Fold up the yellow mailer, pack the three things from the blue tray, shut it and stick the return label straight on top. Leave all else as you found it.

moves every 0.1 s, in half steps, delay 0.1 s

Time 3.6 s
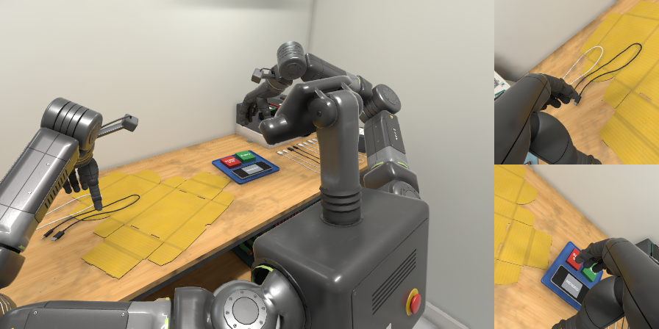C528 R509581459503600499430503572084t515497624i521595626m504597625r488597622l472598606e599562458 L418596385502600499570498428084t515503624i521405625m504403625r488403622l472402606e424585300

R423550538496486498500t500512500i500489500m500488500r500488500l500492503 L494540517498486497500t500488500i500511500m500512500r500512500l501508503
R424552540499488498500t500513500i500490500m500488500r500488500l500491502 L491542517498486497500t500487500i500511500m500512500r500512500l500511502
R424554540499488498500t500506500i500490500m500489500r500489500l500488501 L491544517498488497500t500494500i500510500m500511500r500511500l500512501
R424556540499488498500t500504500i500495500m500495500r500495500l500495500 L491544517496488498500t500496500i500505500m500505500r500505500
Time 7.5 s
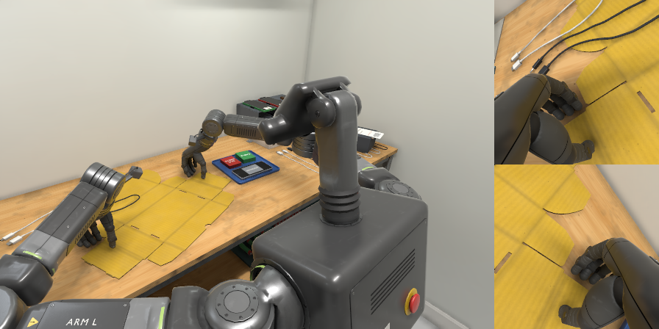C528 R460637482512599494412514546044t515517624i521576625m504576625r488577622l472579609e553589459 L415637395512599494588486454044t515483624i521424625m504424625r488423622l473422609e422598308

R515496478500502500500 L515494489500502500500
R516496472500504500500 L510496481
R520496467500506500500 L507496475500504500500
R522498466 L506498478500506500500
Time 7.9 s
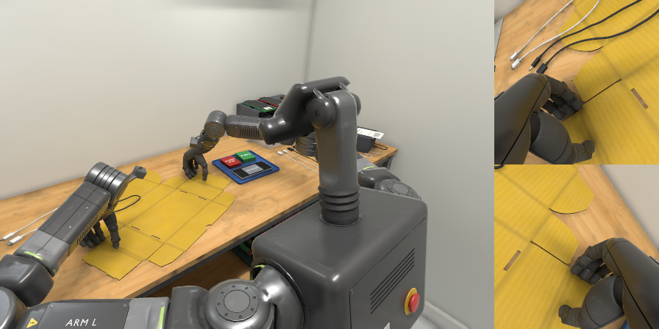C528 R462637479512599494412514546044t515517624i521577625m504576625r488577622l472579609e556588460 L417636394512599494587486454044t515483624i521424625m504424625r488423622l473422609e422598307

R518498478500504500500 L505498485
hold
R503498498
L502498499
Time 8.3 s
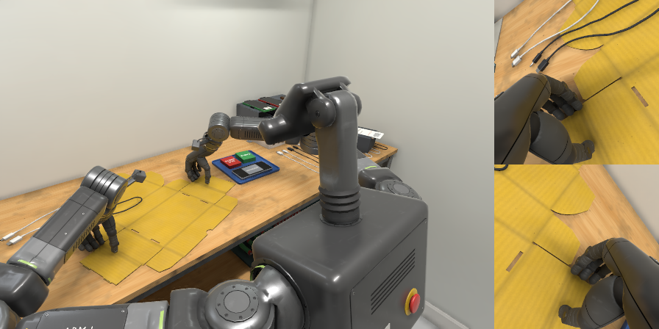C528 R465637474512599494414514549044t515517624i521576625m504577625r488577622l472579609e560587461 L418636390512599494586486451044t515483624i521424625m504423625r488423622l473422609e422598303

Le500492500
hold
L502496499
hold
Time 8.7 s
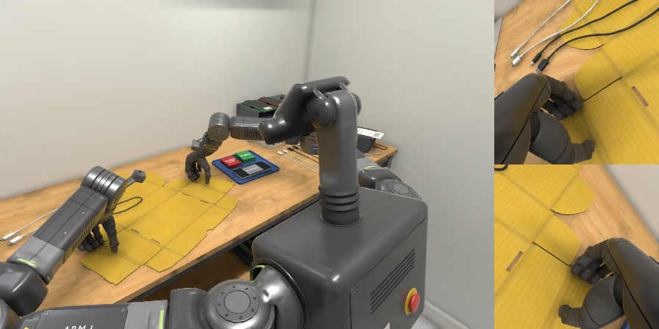C528 R465636474512599493414514549044t515517624i521576625m504577625r488577622l472579609e560587461 L418637390512599493586486451044t515483624i521424625m504423625r488423622l473422609e422597303

hold
hold
R503500501
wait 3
L501486502
L499474505500504500500t500503500i500497500m500497500r500497500l500497500
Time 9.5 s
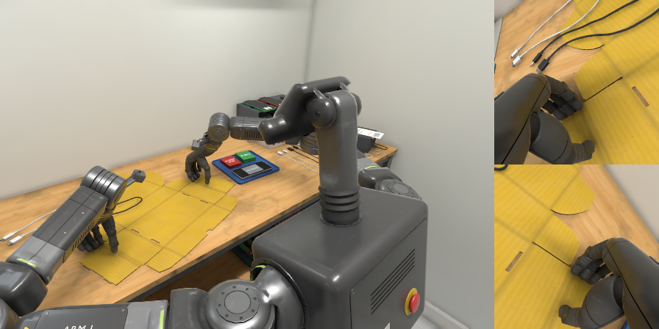C528 R465637474512599493414514549044t515517624i521576625m504577625r488577622l472579609e560587461 L417636390512599493586486451044t515483624i521424625m504423625r488423622l473422609e422597303

L499466519501516502500t500509500i500491500m500492500r500491500l500491500
R503498501 L503468533503532501500t500514500i500486500m500487500r500486500l500486499
R505496509 L505472548504542502500t500512500m500489500
R507496517t500498500i500503500m500502500r500502500l500502500 L505478553505544501500i500494500m500493500l500495499
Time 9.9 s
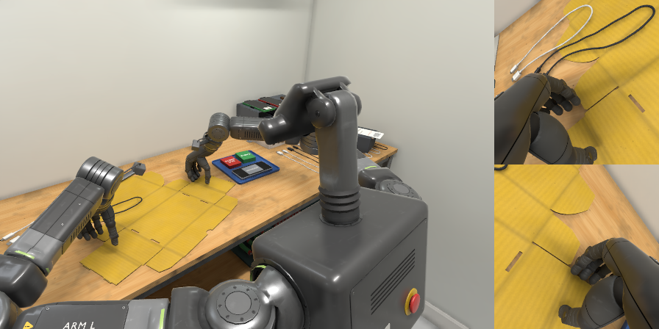C528 R465637474512599494414514549044t515517624i521576625m504577625r488577622l472579609e560587461 L417631394511599493579487440065t515493624i521413625m504413625r488412622l473409608e422596305

R508496514 L504486555505544501500i500498500r500498500
R509496504501500502500t500497500m500502500r500502500l500502500 L506490554505544501500
R510496497t500496500i500503500m500503500r500503500l500503500 L506492554505542501500
R509496495502500503500t500497500i500502500 L507492552505542501500
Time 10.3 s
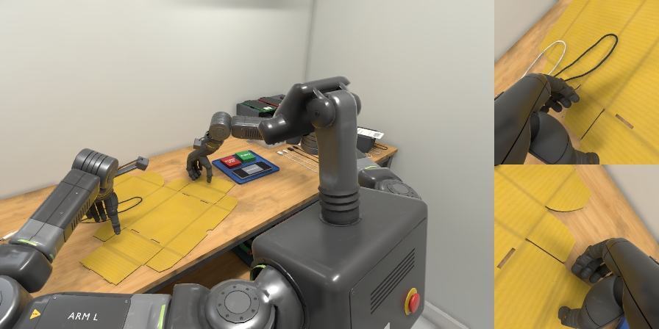C528 R466636476512599494414513549049t515515624i521579625m504579625r488579622l472581609e560588462 L417629405508599493558490419074t515498624i521409625m504409625r488409622l473407608e422596311

R509498495t500496500i500504500m500505500r500505500l500504500 L508494551505542501500
R507498496t500498500i500502500m500502500r500502500l500502500 L508496551505544501500e502502536
R509498495501500502500t500495500i500505500m500505500r500505500l500504500 L510498550505544501500
R509498495502500503500t500498500i500502500m500502500r500502500l500502500 L508496546505542501500
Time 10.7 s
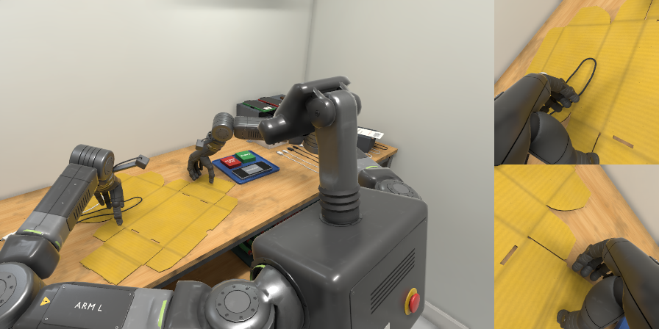C528 R467636475510599494414512549057t515511624i521583625m504583625r488583622l472586609e562588462 L418628415506600494533492406074t515498624i521409625m504409625r488408622l473407608e422597317

R510498497t500494500i500506500m500505500r500505500l501504499 L508498546505542501500
R509498495t500498500i500502500m500502500r500502500l500502500 L510498545505544501500
R507498496501500502500t500494500i500506500m500506500r500506500l500504499 L509502543504544502500
R507498496502500503500t500497500i500502500m500503500r500503500 L510502541504544502500
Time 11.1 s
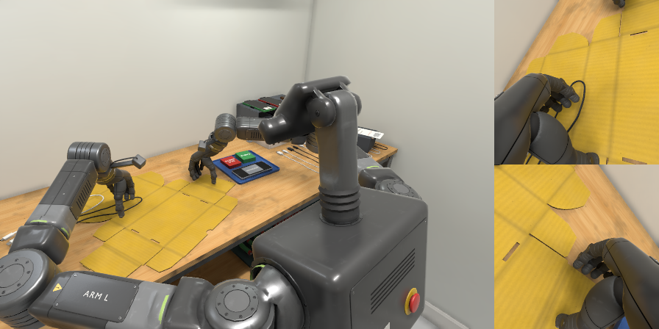C528 R468637475509599495414510549066t515506624i521587625m504587625r487588622l472591609e565588463 L420628424504600496505496400074t515498624i521409625m504409625r488408622l473407608e423598325

R507496496t500494500i500506500m500506500r500506500l500505498e510496501 L510504541505542501500
R509498495t500497500i500503500m500502500r500502500l500503499e510496501 L509504539505542501500
R509496495501500502500t500494500i500506500m500505500r500505500l500505498e510496501 L508506537505544501500
R509498495 L508510534505544501500
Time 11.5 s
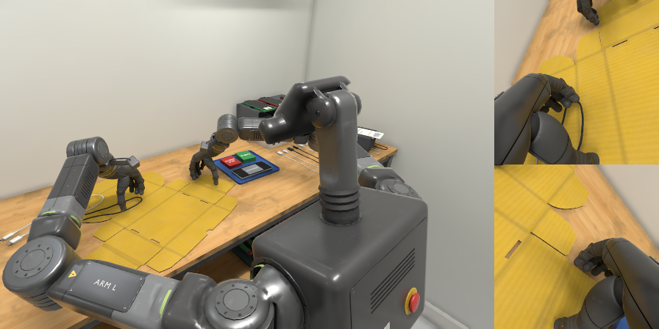C528 R469636474507600496414508550077t515501625i521593626m504593625r487593622l472594607e566587463 L421629432502600498477498403074t515498624i521409625m504409625r488408622l473407608e425600335

R505498497501500502500 L511514531505544501500
L510518525505540501500
R502498499 L507514512504526502500
L504506502501512502500
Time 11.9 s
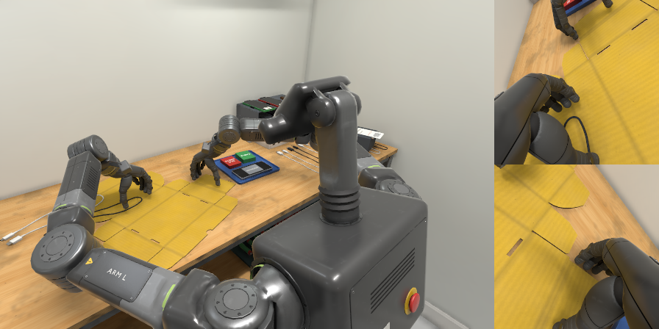C528 R470637474506600497413507550084t514497625i521597626m504596625r487596622l472597606e568587464 L422633438501600501451501413074t515498624i521409625m504409625r488408622l473407608e429602345

hold
hold
L502498499
R502500499501500502500 L502504499
R504504495501500506500 L502514499
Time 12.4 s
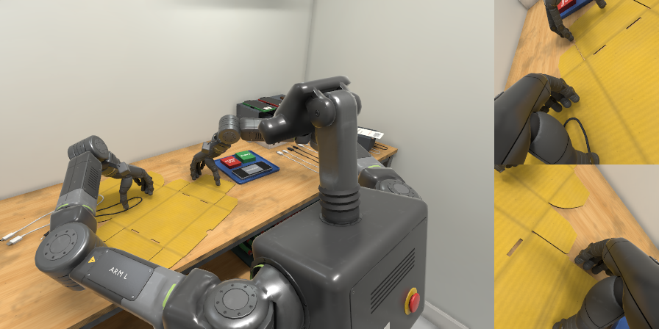C528 R470636474506600497413507550084t514497625i521597626m504596625r487596622l472597606e568587464 L422633438501600501449501414074t515498624i521409625m504409625r488408622l473407608e429602347

R506506494503500510500 L502520499
R506506494505500509500 L502516499
R505504497504500507500 L502508499
hold
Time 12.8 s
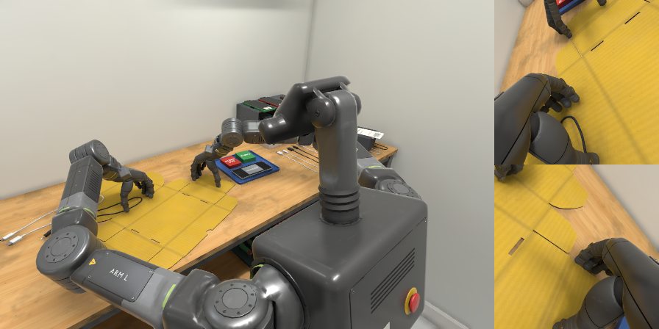C528 R470638473502600499413502550084t514497625i521597626m504596625r487596622l472597606e571588465 L422637438501600501449501414074t515498624i521409625m504409625r488408622l473407608e429604346

Ri500499500
hold
Rt501500500
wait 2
L502496499
R507502492 L495496503
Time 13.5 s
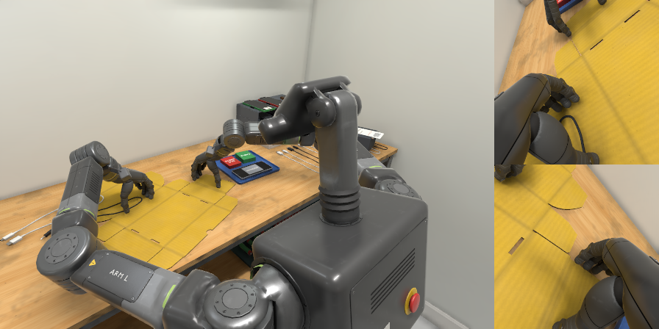C528 R470638473500600499413501550084t515497625i521596625m504596625r487596622l472597606e571588465 L422637438500600501449501414074t515498624i521409625m504409625r488408622l473407608e429604346

R514502485500502500500 L490496506
R520502482500504500500 L484496509
R521502481 L484496509
R528502477502506499500 L483496510
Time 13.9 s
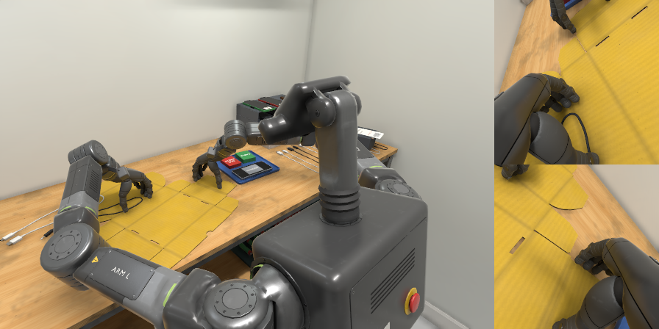C528 R472638471500600499414501551084t515497625i521597625m504596625r487596622l472597606e573588465 L420637439501600501449501414074t515498624i521409625m504409625r488408622l473407608e430604349

R536502470500508500500 L484496509
R543502466500510500500t500500499
R546502467500510500500e532492503 L498498501
R547502469500510500500
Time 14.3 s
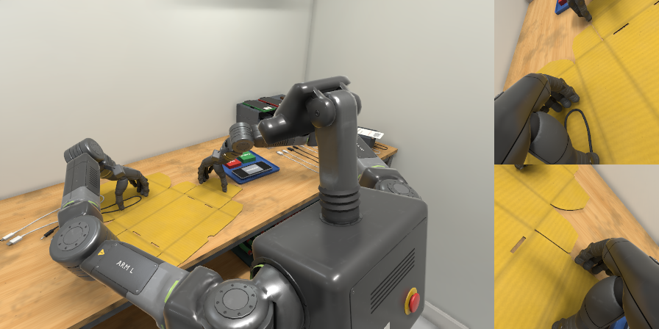C528 R477638467500600499416501554084t516497625i521596625m504596625r487596622l472597606e577588466 L417637441501600501449501414074t515498624i521409625m504409625r488408622l473407608e432602352

R548502468500510500500
R549502469500510500500
R549502469500510500500t499500501
R551502473499510498500t498500501
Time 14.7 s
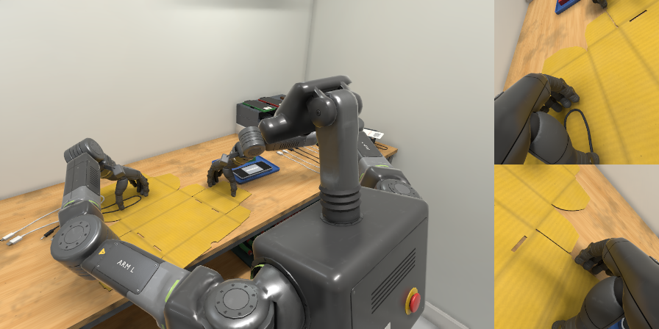C528 R486638461500600499420500560084t516498624i521597625m504596625r487596622l472597606e584586466 L417637441500600501449501414074t515498624i521409625m504409625r488408622l473407608e433602352

R550502474499508498500
R536504482502506499500t498499500
Rt498499500
hold
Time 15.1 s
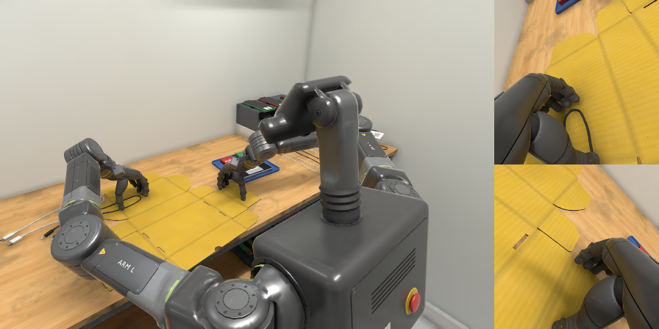C528 R494638457500600499424500565083t516498625i521597625m504597625r487596622l472597606e589586466 L417637441500600501449501414074t515498624i521409625m504409625r488408622l473407608e433602353

R502504496499500498500t498498499
hold
Rt498497499
Rt500499500m500499501
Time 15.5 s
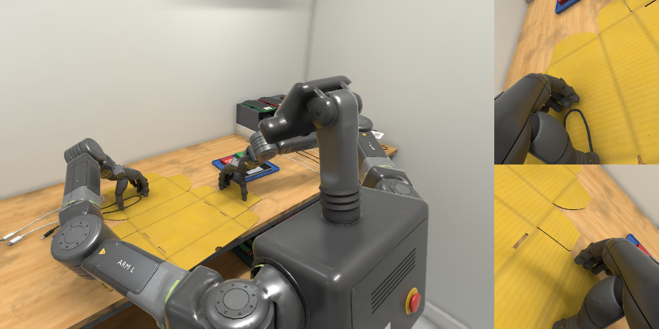C528 R495638456500600499424500565084t514498624i521596625m504597625r487596622l472597606e589586466 L417637441500600501449501414074t515498624i521409625m504409625r488408622l473407608e433602353

Rt501500500
hold
L501498497
Rm500498501
hold
L501498497
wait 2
R519504485
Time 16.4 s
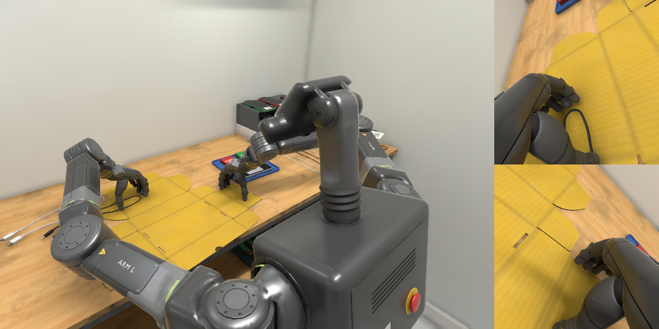C528 R495638456500600500424500565085t515497624i521596625m504597626r487596622l472597606e590586466 L417637441500600501449501414074t515498624i521409625m504409625r488408622l473407608e433602352

R534504471499502498500e518496499
R545504465e527492498 Lt499500501
R548504468498504497500m500495500
R550504474 Lt499501500
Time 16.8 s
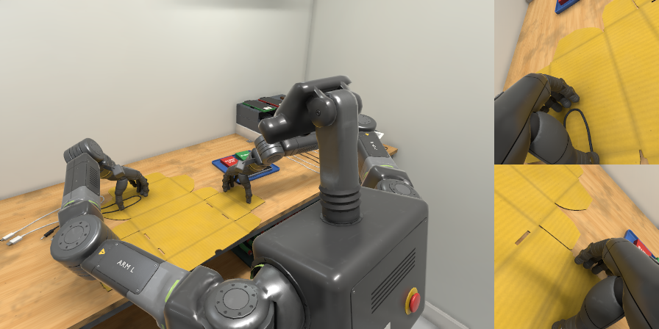C528 R499638453499600500425499566086t516497624i521596625m504599626r487596622l472597606e593585466 L417637441500600501449501414073t515497624i521409625m504409625r488408622l473407608e432602352

R550504478499504498500m500494500
R550504483m500494500
R549504485t499501501m500494500
R551504489498502497500m500494500
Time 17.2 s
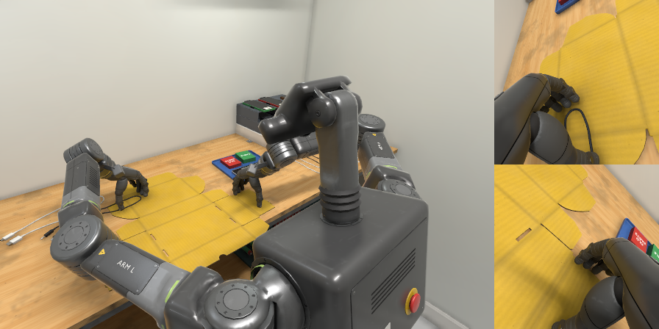C528 R508638449499600500426499567086t516496624i521596626m504598625r487596622l472597606e599586465 L417637441500600501449501414073t515497625i521409625m504409625r488408622l473407608e432602352

R552504491t497502501i500501500m500494500
R554506494499504498500m500493500
R554506497t499504500i500498500m500497500r500496500l500496502 Lt500501500
R555506499t499511501i499494501m500496500r500495500
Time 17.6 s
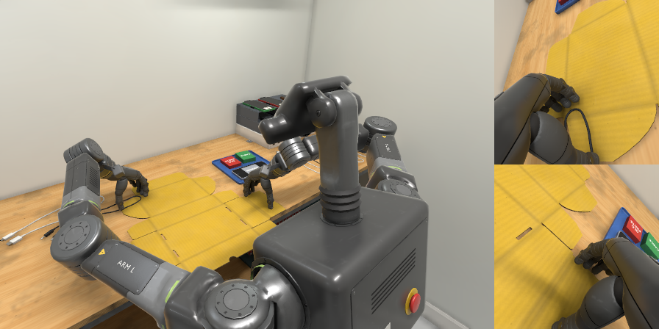C528 R517638447499600500427500568085t516497625i521596626m504598625r487596622l472597606e608587464 L417637441500600501449501414074t515498624i521409625m504409625r488408622l473407608e432602352

R551506501t500520501i499490501m500494500
R537506500 Lt500499500
Rt499515501
Rt498508500i500498500r500505500l500504498
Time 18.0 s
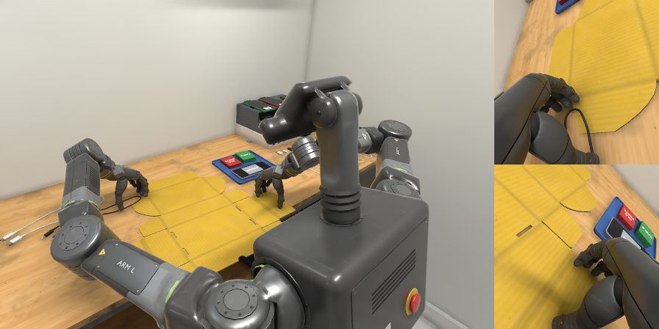C528 R525637447499600499428500569072t518505626i521590626m504596625r487592622l472594608e617589461 L417637441500600501449501414074t515498624i521409625m504409625r488408622l473407608e432602352

Rt497500500i500502500m500501500 L500500500
Rt497497499i500504499
Rt497494499i500506499m500503500 L498498501502500499500
Rt497493499 L494500506505500497500
